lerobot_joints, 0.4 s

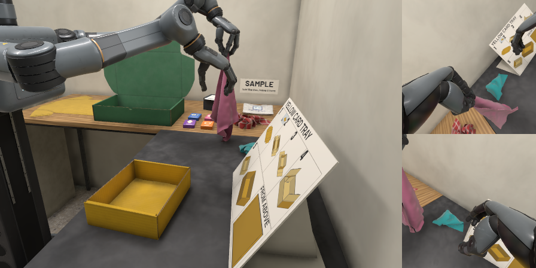R joints 79 34 -56 80 60 -70 60, 714 24 282, -3 26 -96, 100 9 0, 52, tips 16 12 123, 27 81 125, 6 80 124, -16 80 121. L joints 76 57 -41 74 74 -80 12, 726 266 365, 0 -1 -100, -95 30 0, 0, tips 16 -36 122, 23 -46 123, 6 -49 124, -13 -48 121. Torso joints 633. Base. Camera 803 -809 444, -15 92 -35, 99 16 1
{"right_j1.pos": 78.7, "right_j2.pos": 34.3, "right_j3.pos": -56.3, "right_j4.pos": 80.0, "right_j5.pos": 60.0, "right_j6.pos": -69.8, "right_j7.pos": 60.2, "right_grip.pos": 54, "right_thumb_x.pos": 16.1, "right_thumb_y.pos": 12.3, "right_thumb_z.pos": 123.4, "right_index_x.pos": 26.7, "right_index_y.pos": 81.2, "right_index_z.pos": 125.2, "right_middle_x.pos": 5.6, "right_middle_y.pos": 80.4, "right_middle_z.pos": 124.5, "right_ring_x.pos": -15.6, "right_ring_y.pos": 80.4, "right_ring_z.pos": 121.1, "left_j1.pos": 75.6, "left_j2.pos": 56.8, "left_j3.pos": -40.5, "left_j4.pos": 74.1, "left_j5.pos": 74.4, "left_j6.pos": -80.0, "left_j7.pos": 12.3, "left_grip.pos": 0, "left_thumb_x.pos": 15.8, "left_thumb_y.pos": -36.4, "left_thumb_z.pos": 122.3, "left_index_x.pos": 23.3, "left_index_y.pos": -45.6, "left_index_z.pos": 123.2, "left_middle_x.pos": 5.6, "left_middle_y.pos": -49.1, "left_middle_z.pos": 124.2, "left_ring_x.pos": -12.6, "left_ring_y.pos": -47.8, "left_ring_z.pos": 121.1, "t1.pos": 632.7, "forward.pos": 0.0, "left.pos": 0.0, "turn_left.pos": 0.0}

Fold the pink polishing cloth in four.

{"right_j1.pos": 69.5, "right_j2.pos": 40.2, "right_j3.pos": -50.9, "right_j4.pos": 89.1, "right_j5.pos": 62.6, "right_j6.pos": -63.6, "right_j7.pos": 61.2, "right_grip.pos": 55, "right_thumb_x.pos": 17.1, "right_thumb_y.pos": 12.3, "right_thumb_z.pos": 123.5, "right_index_x.pos": 26.7, "right_index_y.pos": 81.4, "right_index_z.pos": 125.2, "right_middle_x.pos": 5.6, "right_middle_y.pos": 80.4, "right_middle_z.pos": 125.1, "right_ring_x.pos": -15.8, "right_ring_y.pos": 80.9, "right_ring_z.pos": 121.1, "left_j1.pos": 76.1, "left_j2.pos": 56.9, "left_j3.pos": -37.9, "left_j4.pos": 75.0, "left_j5.pos": 79.7, "left_j6.pos": -82.3, "left_j7.pos": 3.9, "left_grip.pos": 0, "left_thumb_x.pos": 18.0, "left_thumb_y.pos": -45.3, "left_thumb_z.pos": 119.5, "left_index_x.pos": 22.6, "left_index_y.pos": -40.8, "left_index_z.pos": 121.4, "left_middle_x.pos": 5.6, "left_middle_y.pos": -46.7, "left_middle_z.pos": 122.8, "left_ring_x.pos": -13.2, "left_ring_y.pos": -48.5, "left_ring_z.pos": 121.1, "t1.pos": 632.8, "forward.pos": 0.0, "left.pos": 0.0, "turn_left.pos": 0.0}
